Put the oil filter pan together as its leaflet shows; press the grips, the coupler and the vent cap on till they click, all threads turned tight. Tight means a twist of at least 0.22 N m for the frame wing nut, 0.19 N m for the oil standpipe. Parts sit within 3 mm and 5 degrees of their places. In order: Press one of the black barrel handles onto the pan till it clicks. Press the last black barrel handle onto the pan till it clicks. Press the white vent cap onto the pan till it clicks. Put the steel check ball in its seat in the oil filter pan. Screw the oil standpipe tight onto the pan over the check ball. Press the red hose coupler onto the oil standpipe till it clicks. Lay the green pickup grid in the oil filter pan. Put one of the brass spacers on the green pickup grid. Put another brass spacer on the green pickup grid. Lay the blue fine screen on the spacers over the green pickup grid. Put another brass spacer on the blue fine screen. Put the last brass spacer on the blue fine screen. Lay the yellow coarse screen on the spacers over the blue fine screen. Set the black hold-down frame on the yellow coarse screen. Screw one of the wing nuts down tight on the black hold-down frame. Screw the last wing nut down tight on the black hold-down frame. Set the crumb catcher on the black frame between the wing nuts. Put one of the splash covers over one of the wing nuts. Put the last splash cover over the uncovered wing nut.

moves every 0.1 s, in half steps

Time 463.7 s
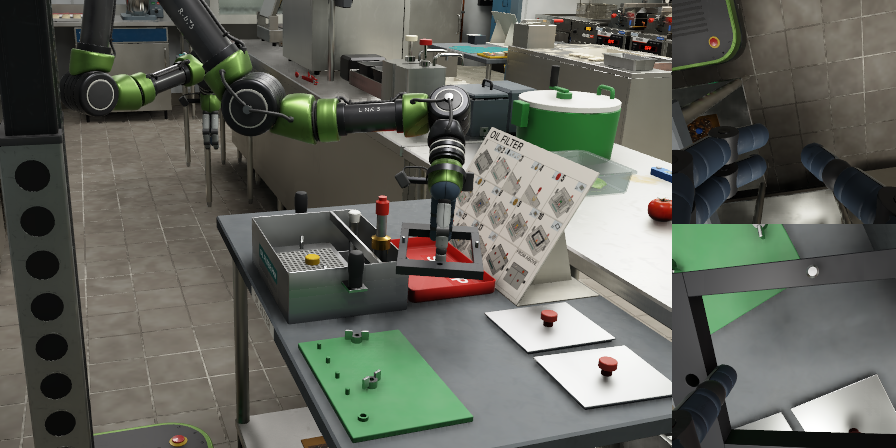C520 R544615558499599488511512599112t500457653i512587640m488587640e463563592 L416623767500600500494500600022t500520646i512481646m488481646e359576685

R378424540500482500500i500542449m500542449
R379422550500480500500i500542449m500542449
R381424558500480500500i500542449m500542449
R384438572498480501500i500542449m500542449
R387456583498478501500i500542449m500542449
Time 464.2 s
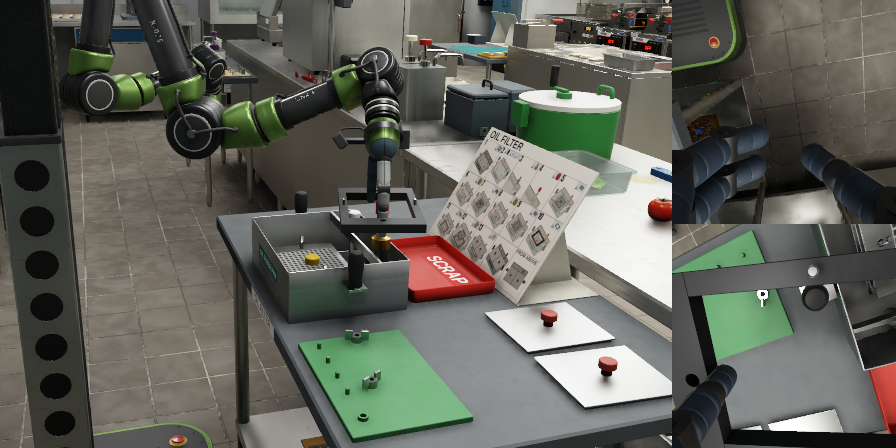C520 R521602568501599487497513599112t500457653i512587640m488587640e437575597 L416623767500600500494500600022t500520646i512481646m488481646e359576685

R393478596500478500500i500542449m500542449
R401498602500478500500i500542449m500542449
R416530605501480502500i500542449m500542449
R430558603501482502500i500542449m500542449
R442578602502482501500i500542449m500542449
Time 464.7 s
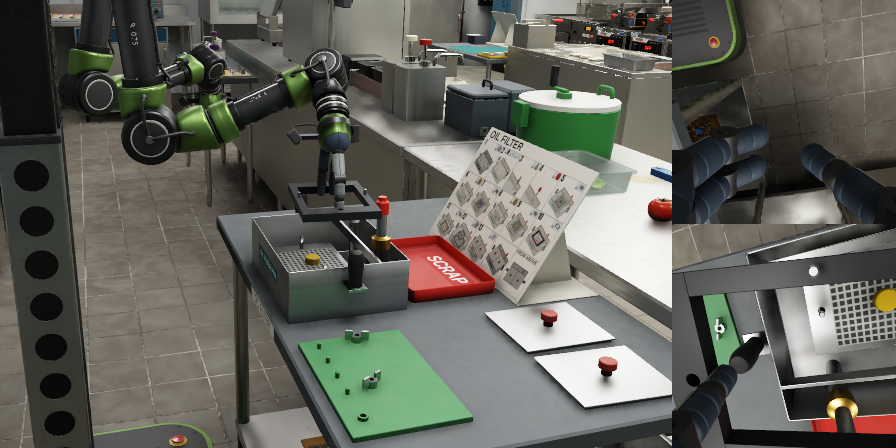C520 R500607592503599485480516597112t500458653i512587640m488587640e415579599 L416623767500600500494500600022t500520646i512481646m488481646e359576685

R450586602502482499500i500542449m500542449
R458590600502484499500i500542449m500542449
R464592592502486499500i500542449m500542449
R475584569502490501500
R484572541
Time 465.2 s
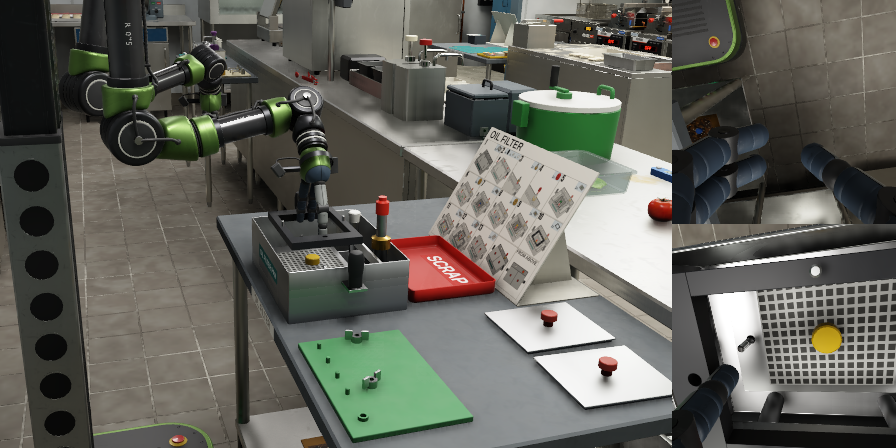C520 R492628610505599484470517594112t500459654i512588640m488588640e407579597 L416623767500600500494500600022t500520646i512481646m488481646e360576685

R492546519
R498520507504498501500
R499500502
hold
hold
hold
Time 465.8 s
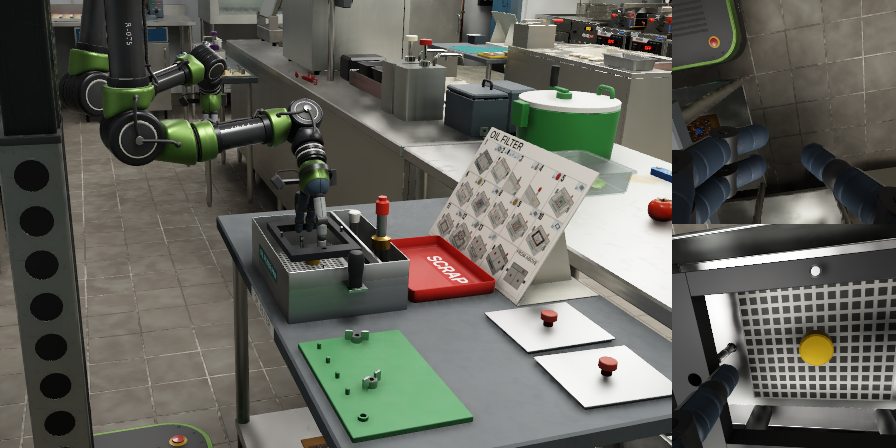C520 R492633612505599485469516594112t500459654i512588640m488588640e407579597 L416623767500600500494500600022t500520646i512481646m488481646e360576685

R498492501502500499500
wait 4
R498494499504500501500
R499498498
R499502498504500501500
R500504500504500501500
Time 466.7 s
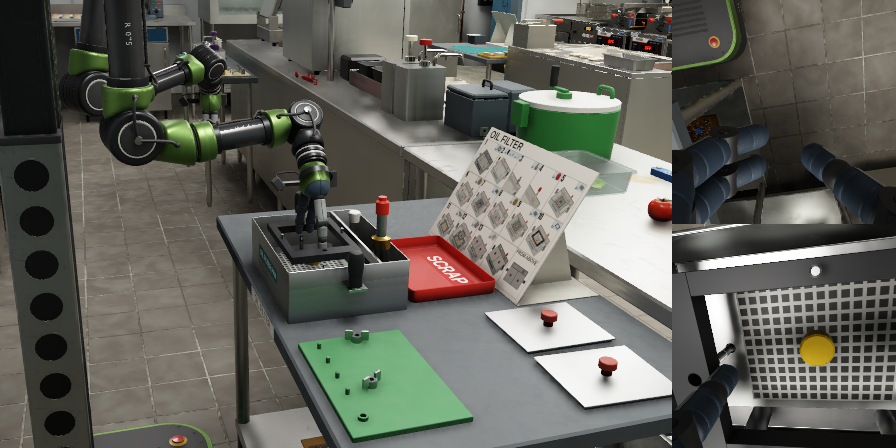C520 R492634611505599486469515594112t500459654i512588640m488588640e407579597 L416623767500600500494500600022t500520646i512481646m488481646e360576685

R498506501
R498506501
R496506501
R496506501
R498506501
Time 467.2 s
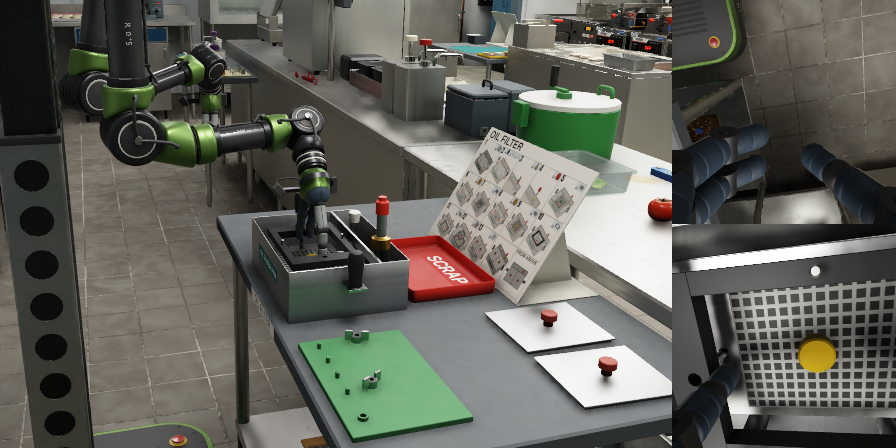C520 R492637612505599487469514594112t500459654i512588640m488588640e407579597 L416623767500600500494500600022t500520646i512481646m488481646e360576685

R498504501
R498500501
hold
hold
hold
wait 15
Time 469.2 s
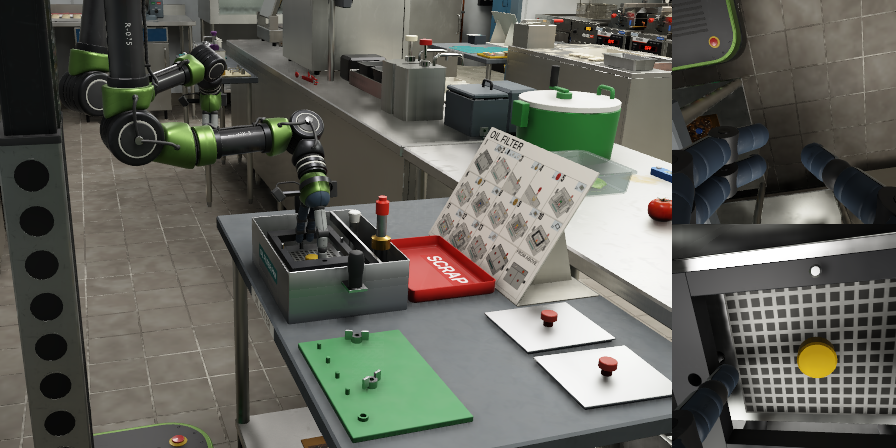C520 R492639612505599487469514594112t500459654i512588640m488588640e407579597 L416623767500600500494500600022t500520646i512481646m488481646e360576685

R498504501
R498518501
R498528501
R496526501t500430465i500527475m500527475
R495514505507500502500t500428462i500532467m500532467
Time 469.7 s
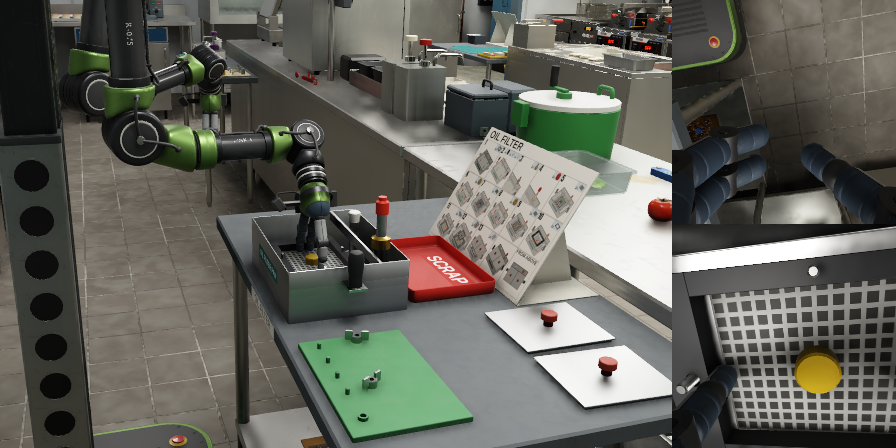C520 R492644612505599487469513594112t500456654i512586641m488586641e408579597 L416623767500600500494500600022t500520646i512481646m488481646e360576685

R493502512511500503500t500435469i500526477m500526477
R491498515512500505500t500431462i500532469m500532469
R492496517511500503500t500439469i500527477m500527477
R492496517513500503500t500442468i500530475m500530475
R492496517513500503500t500463485i500513491m500513491
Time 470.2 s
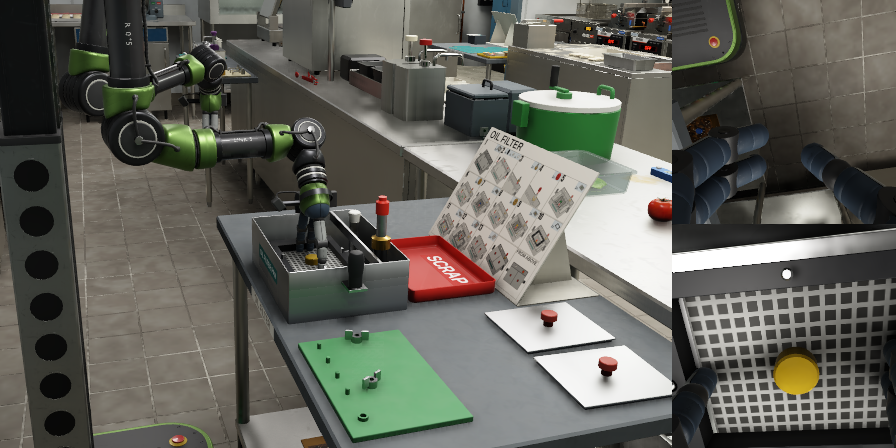C520 R491645615502600496469504595113t500444652i512574648m488574648e407579597 L416623767500600500494500600022t500520646i512481646m488481646e360576685

R491494513511500503500t500482494i500501498m500501498
R494494510t500493498i500497499m500497499
R497494503504500501500t500498499i500499500m500499500
Rt500498499
Rt500496499i500503499m500503499
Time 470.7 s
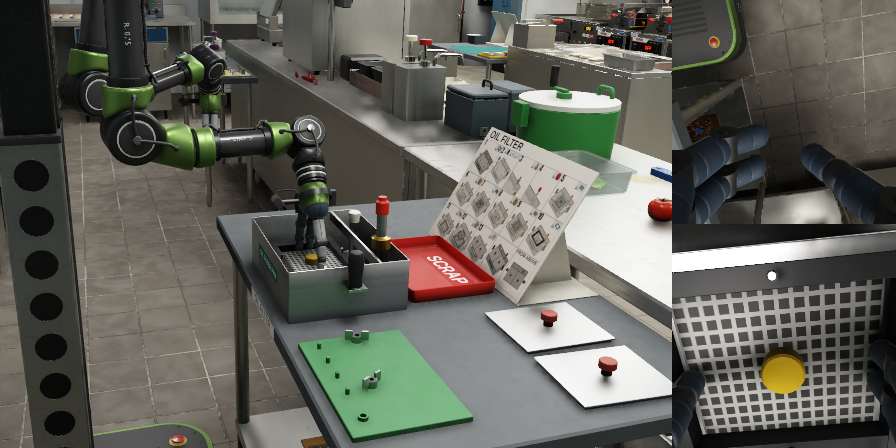C520 R491644617500600501469499595112t500436649i512565649m488565649e407579597 L415623767500600500494500600022t500520646i512481646m488481646e360576685

Rt500499499i500501499m500501499
Rt500512502i500492502m500492502
Rt500527502i500480503m500480503
Rt500532501i500475503m500475503
Rt500525498i500480500m500480500
Rt500514497i500488498m500488498
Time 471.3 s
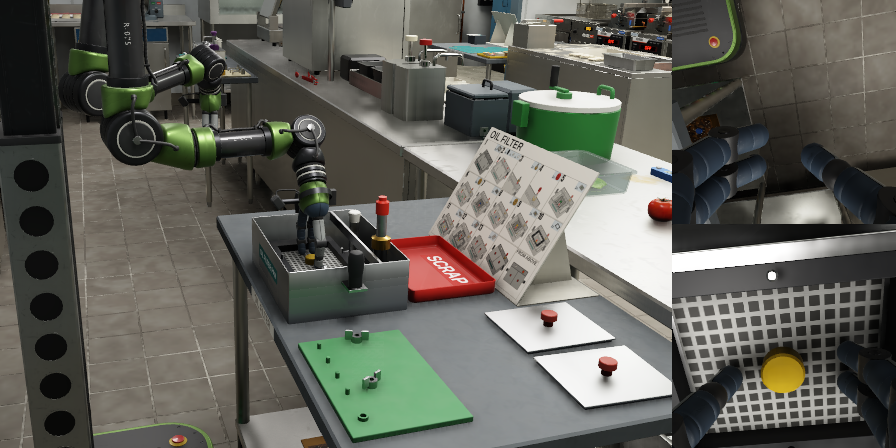C520 R491644617500600501469499595065t500462651i512545652m488545652e407579597 L416623767500600500494500600022t500520646i512481646m488481646e360576685

Rt500484495i500504494m500504494
R498500501t500474496i500516495m500516495
Rt500469497i500525497m500525497
Rt500478499i500522499m500522499
hold
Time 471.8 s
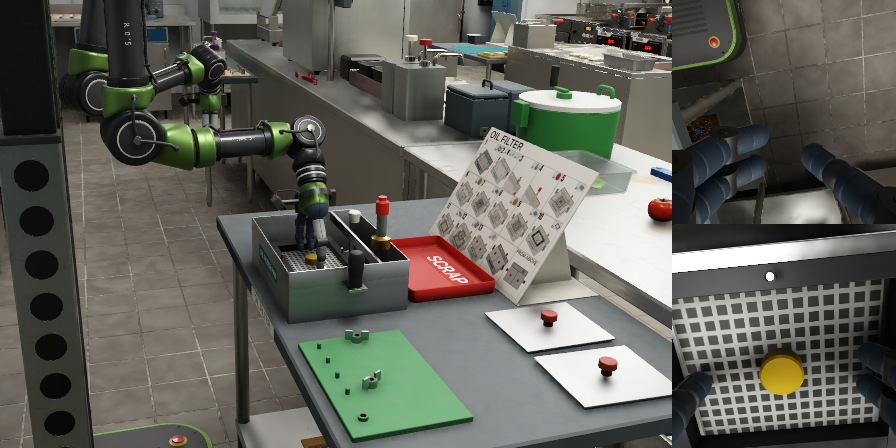C520 R490644617500600501469499595097t500442646i512557647m488557647e407579597 L416623767500600500494500600022t500520646i512481646m488481646e360576685

R499498498
hold
Rt500500499i500500499m500499500
R499480496t500508500i500491500m500491500
R500454494t500510500i500489500m500489500
R507426471500504500500t500511500i500488500m500489500
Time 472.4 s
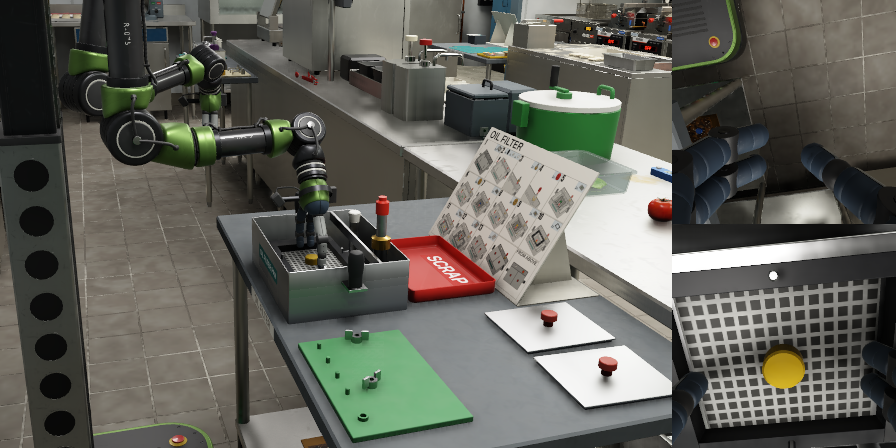C520 R491641617500600501469499595099t500441646i512557647m488557647e407579597 L416623767500600500494500600022t500520646i512481646m488481646e360576685

R516410442500506500500t500510500i500488500m500489500
R529404406500510500500t500510500i500488500m500489500
R538406378498512501500t500511500i500488500m500489500
R546420358498514501500t500511500i500488500m500489500
R549438349498516501500t500511500i500488500m500488500
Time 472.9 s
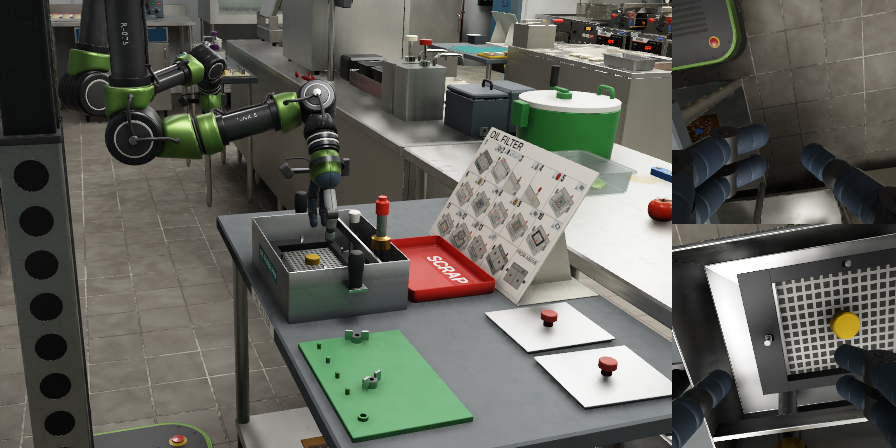C520 R496623600500600501475499597069t500456646i512542647m488543647e409579598 L415623767500600500494500600022t500520646i512481646m488481646e360576685

R551462340498518501500t500511500i500488500m500488500
R552480335498518501500t500512500i500488500m500488500
R549494338496518501500t500513500i500488500m500487500
R545502350496516499500t500509498i500493499m500493499
R535526381496512499500t500503500i500499500m500498500
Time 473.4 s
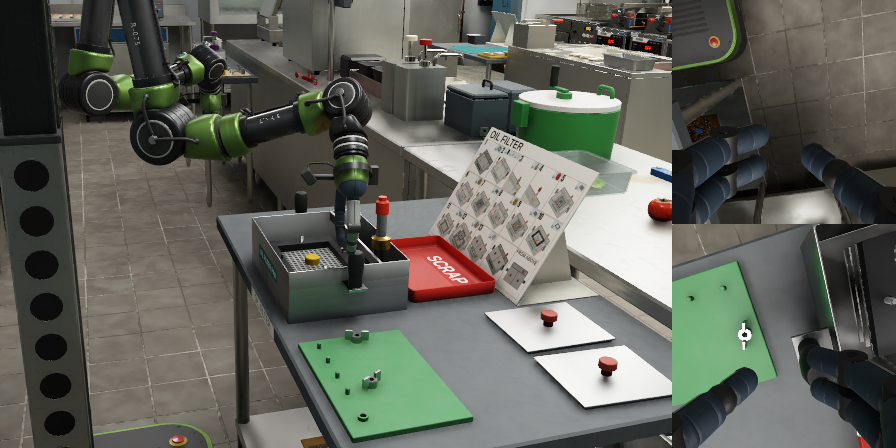C520 R509617563500600501489499599031t500475646i512523647m488524647e424578596 L416623767500600500494500600022t500520646i512481646m488481646e360576685

R524554419498508499500t500506498i500496499m500496499
R513596455t500516494i500488496m500487496
R506628482t500502500i500499500m500498500
R499630496i500502501
R499610502
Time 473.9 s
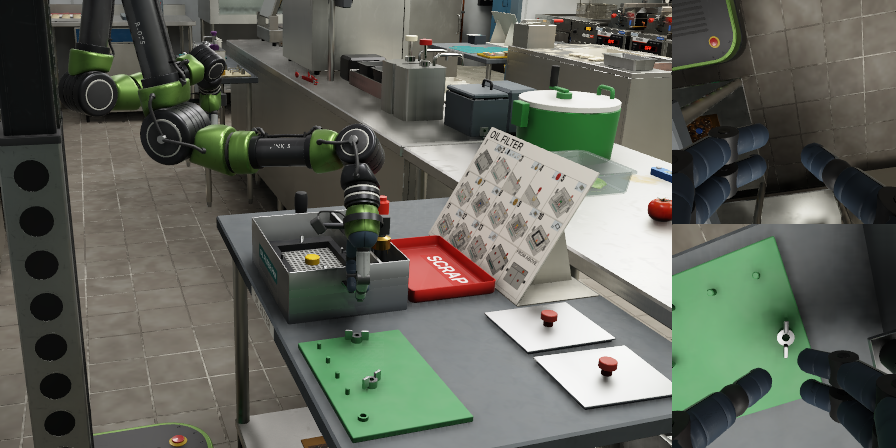C520 R513634552499600501492499600017t500483643i512517645m488518645e429577593 L416623767500600500494500600022t500520646i512481646m488481646e360576685

R499570502
R499534502
hold
hold
hold
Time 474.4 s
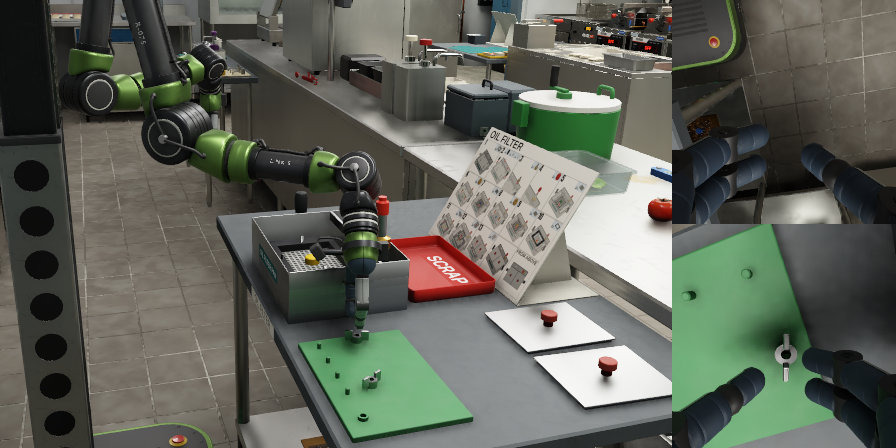C520 R513646552500600500492500600025t500479645i512521646m488521646e429577593 L416623767500600500494500600022t500520646i512481646m488481646e360576685

R496516501500512500500
R496534499498524501500
R496548499498522501500
R496548501t500504500i500497500m500496500
R496536501i500496500m500495500
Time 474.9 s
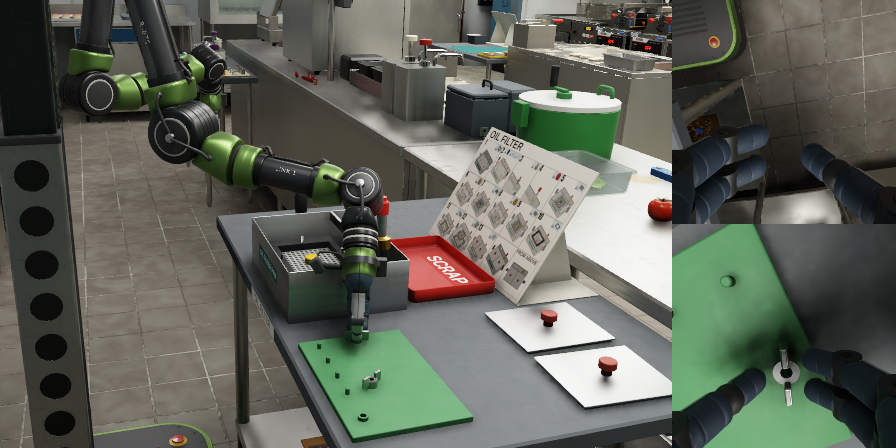C520 R512654552500600500503500600022t500480645i512519646m488519647e432576592 L416623767500600500494500600022t500520646i512481646m488481646e360576685

R498518501t500504500i500496500m500495500
Rt500504500i500496500m500495500
Rt500504500i500496500m500495500
Rt500504500i500496500m500495500
Rt500505500i500496500m500494500
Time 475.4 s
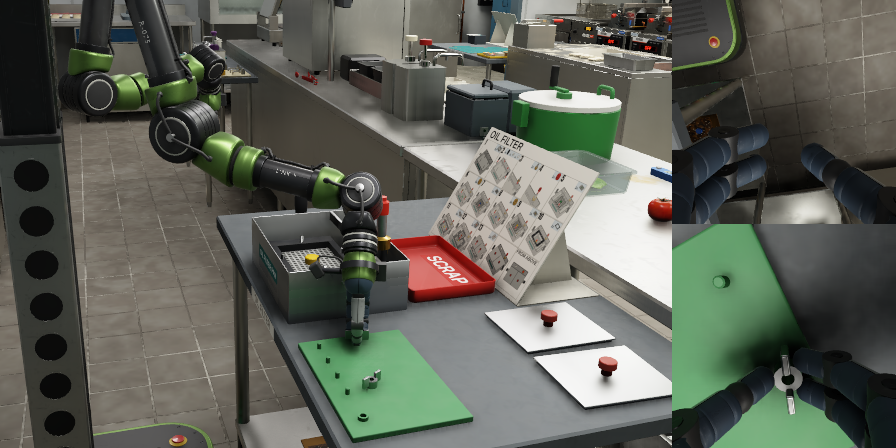C520 R512655552500600500503500600012t500485646i512514647m488515647e433576592 L415623767500600500494500600022t500520646i512481646m488481646e360576685

Rt500499500i500501500m500494500
R497498497t500499500i500501500m500496500
R498480499t500505498i500496499m500496498
R498452499t500510497i500493498m500493497
R495408505500498500500t500510496m500495497
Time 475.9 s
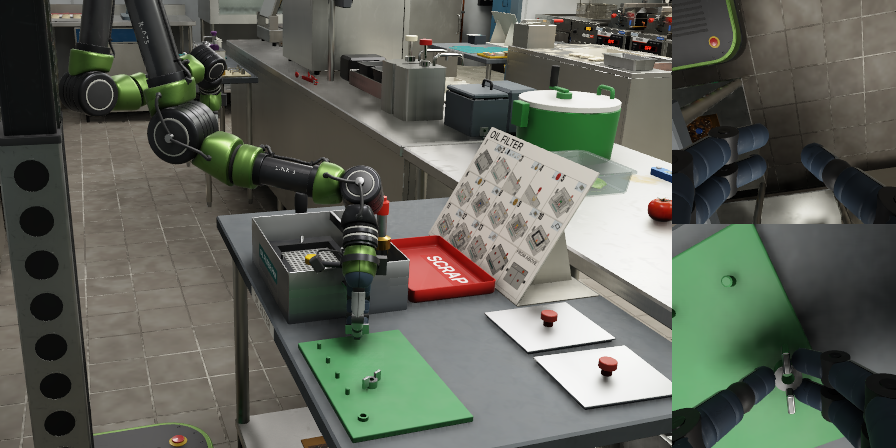C520 R512650552500600500503500600010t500487645i512514647m488513647e432577592 L416623767500600500494500600022t500520646i512481646m488481646e360576685

R493374512500496500500t500508497m500494498
R487354528500490500500t500508496i500493497m500493497
R481352544500482500500t500509497i500492497m500492497
R471376563502474501500t500510496i500491497m500491497
R464410582502466501500
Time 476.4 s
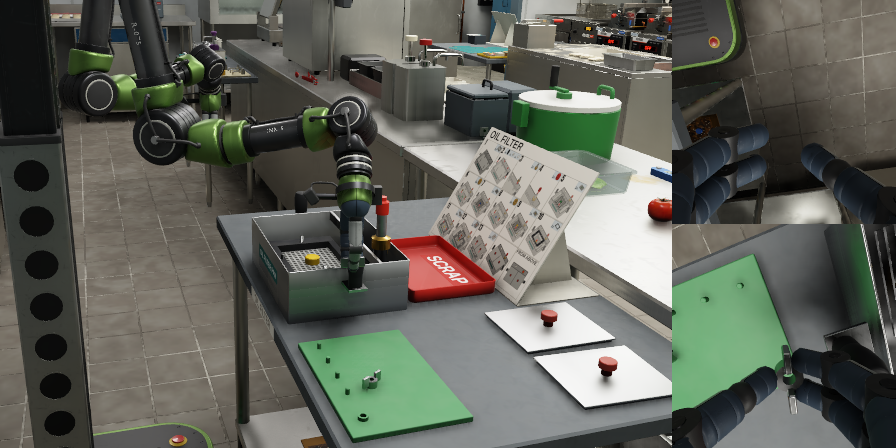C520 R509622560500600500492500600009t500487645i512513646m488513647e424578595 L416623767500600500494500600022t500520646i512481646m488481646e360576685

R452450608502454501500
R443478631501446502500
R437496647501438502500
R436504651502436501500
R437508653502436501500
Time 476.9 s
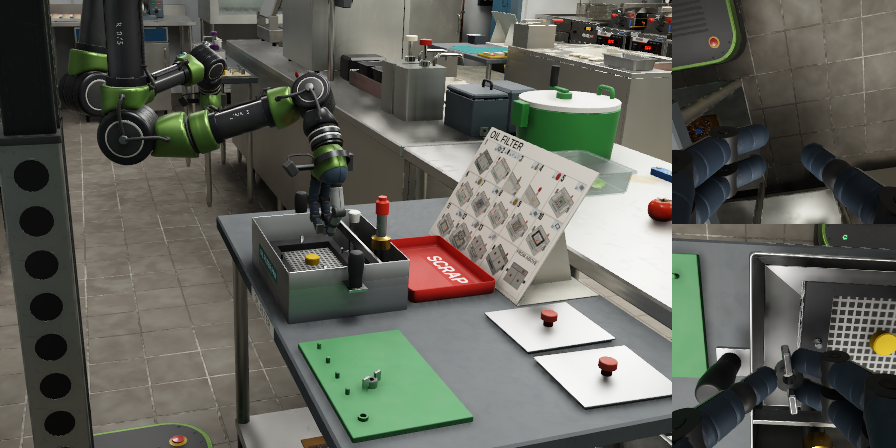C520 R497618589500600499451500587009t500487645i512513647m488513647e406579598 L415623767500600500494500600022t500520646i512481646m488481646e360576685

R437510653502436501500
R435510653502436501500
R434508652504436501500
R434508652504436501500
R437508653504436501500
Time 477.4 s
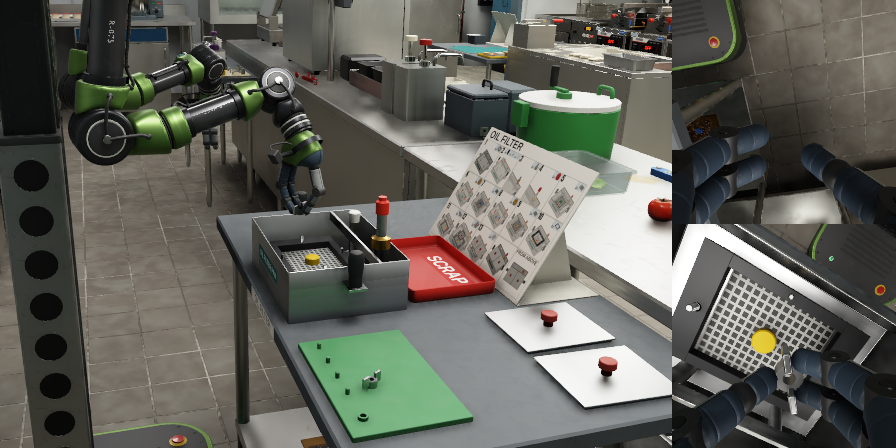C520 R483620622499600499417500555009t500487645i512513647m488513647e395578590 L415623767500600500494500600022t500520646i512481646m488481646e360576685

R437510653502434501500
R435510655503434503500
R435510653503434503500
R435508655503436503500
R437508655502436501500
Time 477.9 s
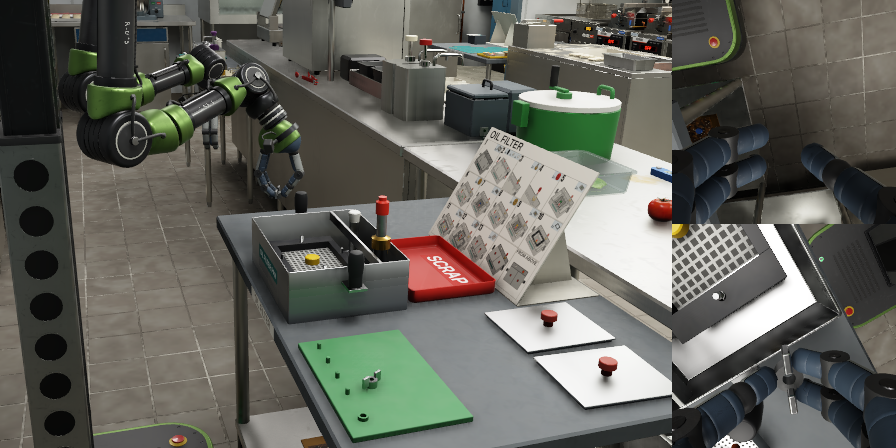C520 R469622655499600498400499510009t500487645i512513647m488513647e402578588 L416623767500600500494500600022t500520646i512481646m488481646e360576685

R435508653502436501500
R436508649503438503500
R439508640503442503500
R452506616503452503500
R465504586502464501500
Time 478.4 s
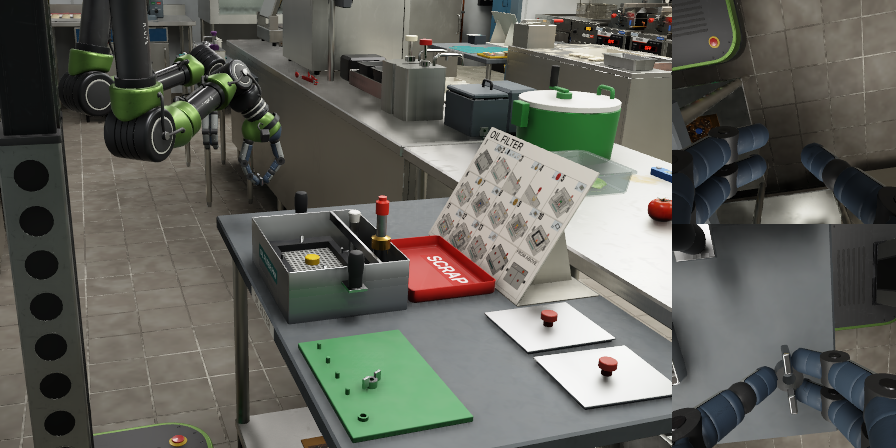C520 R457623685498600498405498468009t500487645i512513647m488513647e410579599 L416623767500600500494500600022t500520646i512481646m488481646e360576685

R480502549502480501500
hold
hold
hold
hold
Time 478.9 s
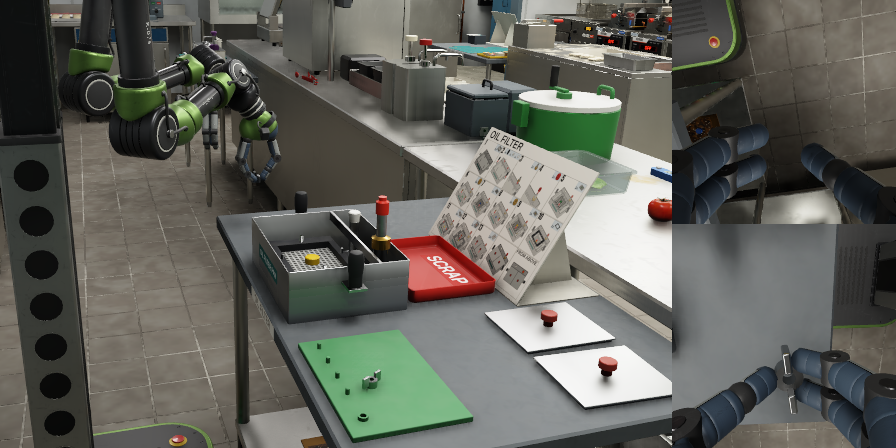C520 R455624689498600499407497462009t500487645i512513647m488513647e412579603 L415623767500600500494500600022t500520646i512481646m488481646e360576685

hold
hold
hold
R499500496
hold
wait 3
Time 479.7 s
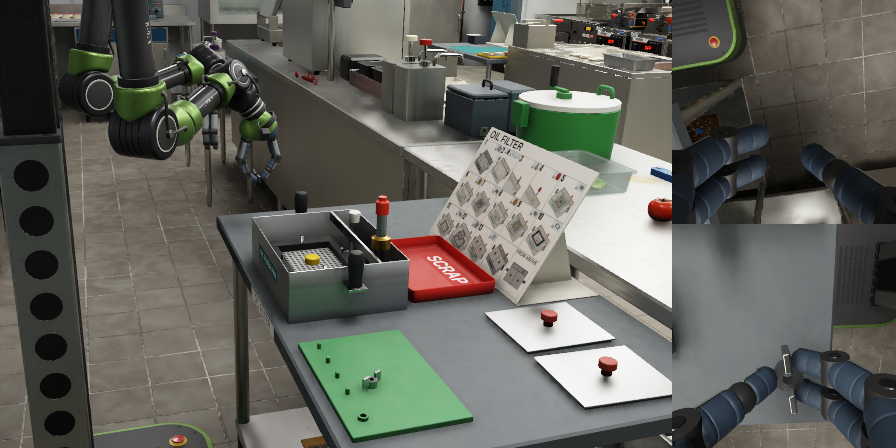C520 R455624689498600499407497462009t500487645i512513647m488513647e412579602 L415623767500600500494500600022t500520646i512481646m488481646e360576685

B500495500
B500486500
B500476500
B500466500
B500457500
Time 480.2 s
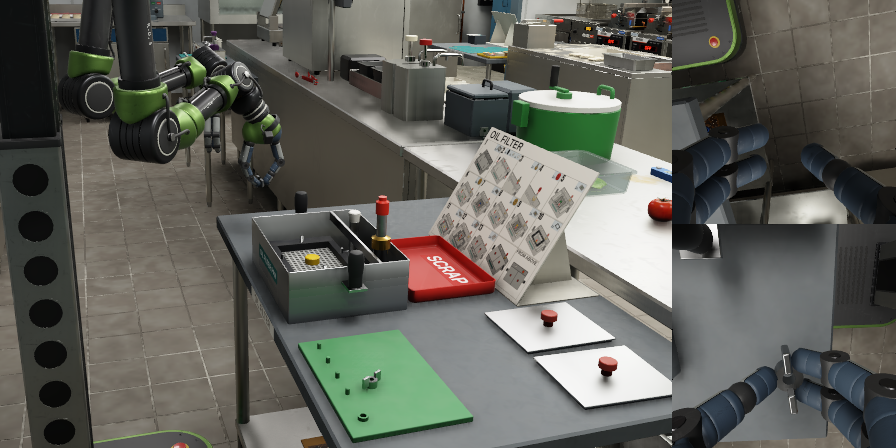C520 R459624679498600498407497462009t500487645i512513647m488513647e414579593 L419623757500600500494500600022t500520646i512481646m488481646e362576677

B500449500
B500443501
Rt500509497i500490496m500491496 B500437501
B500433500
B500431500
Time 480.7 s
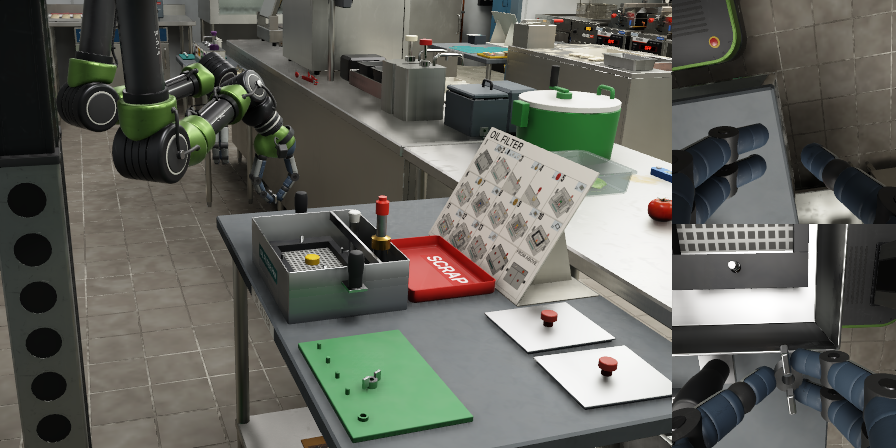C520 R469624648498600499407497462009t500487645i512513646m488513646e424579564 L429623726500600500494500600022t500520646i512481646m488481646e372576647

B500430500
B500430500
B500432500
B500436501
B500441501
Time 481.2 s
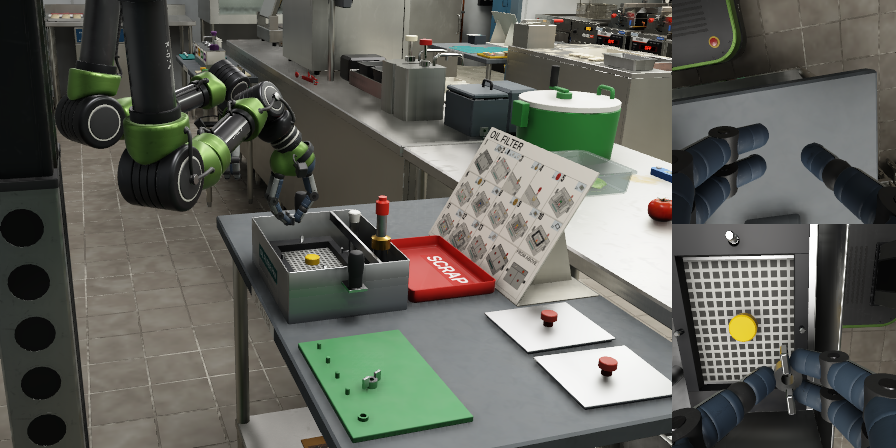C520 R480624613498600499407497462009t500487645i512513646m488512646e436579530 L440623691500600500494500600022t500520646i512481646m488481646e383576613

B500447500
B500454500
B500463500
B500472500
Rt500510496i500492497m500493497 B500482500
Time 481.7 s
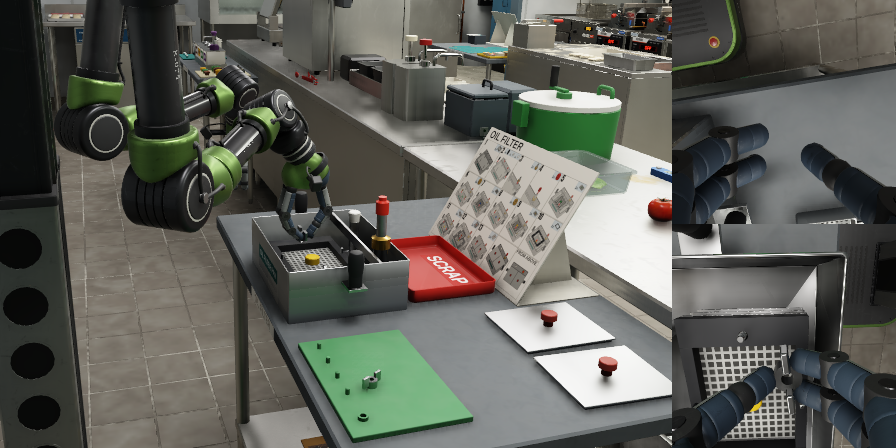C520 R487624594498600499407497462009t500487645i512513646m488512646e443579509 L447623672500600500494500600022t500520646i512481646m488481646e391576592

hold
hold
hold
hold
hold
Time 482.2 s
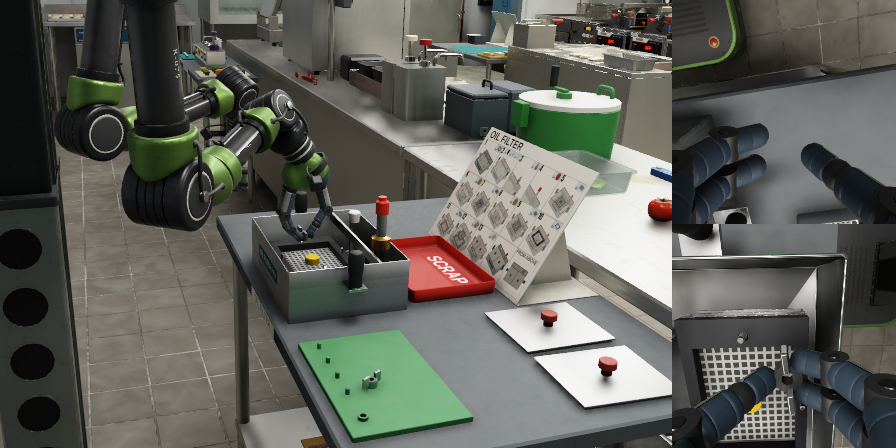C520 R487624594498600499407497462009t500487645i512513646m488513646e443579507 L447623673500600500494500600022t500520646i512481646m488481646e391576590

hold
R499502513500492500500
R496508540500482500500
R494514578500466500500
R493520607502454499500
